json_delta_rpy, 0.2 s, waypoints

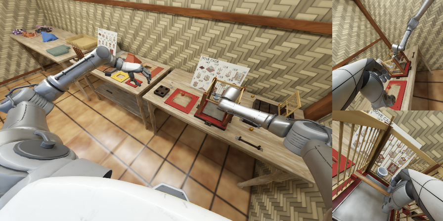R 801 -191 107, 0 1 -100, 96 -28 0, 0, tips 18 41 122, 19 63 123, 7 48 68, -11 46 60. L 620 328 326, 15 -31 -94, -40 85 -34, 44, tips 14 -20 134, 25 -81 136, 6 -81 135, -11 -82 131. Base. Camera 130 25 735, 61 20 -77, 31 -95 0

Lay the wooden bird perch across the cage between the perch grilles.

{"right": {"position": {"x": 0.7, "y": -0.3, "z": -3.0}, "rotation": {"roll": 0.0, "pitch": -0.1, "yaw": -0.1}, "thumb": {"thumb_x": -3.0, "thumb_y": 7.1, "thumb_z": -2.3}, "index": {"index_x": 0.9, "index_y": -6.0, "index_z": -2.7}, "middle": {"middle_x": 0.0, "middle_y": -0.3, "middle_z": 0.5}, "ring": {"ring_x": 0.0, "ring_y": -0.3, "ring_z": 0.7}}, "left": {"position": {"x": 0.1, "y": 0.2, "z": 0.0}, "rotation": {"roll": 0.1, "pitch": 0.1, "yaw": 0.0}, "thumb": {"thumb_x": 0.2, "thumb_y": -0.5, "thumb_z": 0.1}, "index": {"index_x": 0.0, "index_y": 0.1, "index_z": -0.1}, "middle": {"middle_x": 0.0, "middle_y": -0.1, "middle_z": 0.1}, "ring": {"ring_x": 0.0, "ring_y": -0.7, "ring_z": 0.0}}}
